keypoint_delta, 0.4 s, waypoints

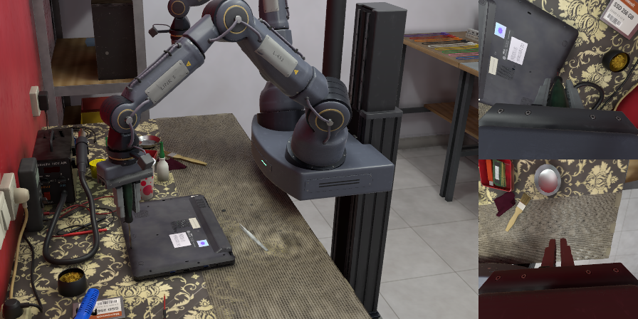R -186 515 1837, 0 100 0, -24 0 97, 8. L -243 621 1118, 0 100 -1, -79 0 -61, 26. Base. Camera 747, 0 41 91, 100 -1 0

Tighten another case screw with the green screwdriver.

R500500500501500496499500504 L498503500516499534482499467 B500500500
